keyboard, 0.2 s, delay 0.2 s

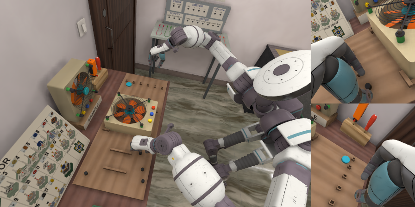R 74 681 961, 0 100 1, -98 0 18, 13, tips 22 34 153, 23 82 154, 9 54 93. L 14 814 397, 2 99 13, 98 1 -19, 22, tips 21 -27 153, 23 -84 155, 9 -54 93. Base. Camera 1697, 8 74 66, 99 -11 0

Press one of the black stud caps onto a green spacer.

L> f2 s1 e3 x5 thumb 0 -4 1 index 0 -2 1 middle 0 0 2
